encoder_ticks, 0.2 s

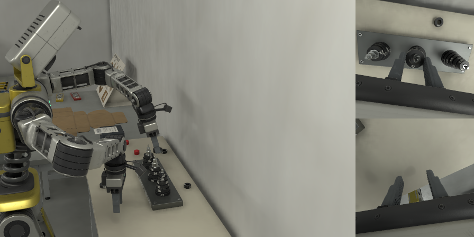R joints 103 77 -123 138 -103 75 -98, 281 -274 71, 0 0 -100, -34 -94 0, 47. L joints 96 8 -99 85 -97 78 -111, 485 -35 145, 24 -4 -97, -16 -99 0, 35. Torso joints 460. Base. Camera 51 -1527 813, 31 89 -33, 94 -33 0
3217,2923,654,3616,872,2897,930,47,3138,2142,927,3015,947,2930,785,35,460,0,0,2048

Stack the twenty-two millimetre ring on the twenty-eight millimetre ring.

3217,2922,654,3616,872,2897,931,47,3138,2130,931,3031,950,2933,797,25,460,0,0,2048
